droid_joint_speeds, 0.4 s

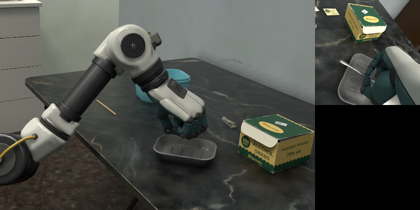R joints 72 44 89 22 -103 40, 630 -542 42, 13 12 -98, 66 -75 0, 0, tips 18 37 106, 19 52 108, 6 44 65, -10 41 58, -22 41 52. Torso joints 53. Camera 161 -1144 407, 52 78 -36, 84 -54 5

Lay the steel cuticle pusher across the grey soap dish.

[-0.12, 0.06, -0.02, 0.14, 0.16, -0.06, 1.00, 0.000, 0.000, 0.000, 0.000, 0.000, 0.000, 0.000, 0.000, 0.000, 0.000, 0.000, 0.000, 0.000, 0.000, 0.000, 0.000]
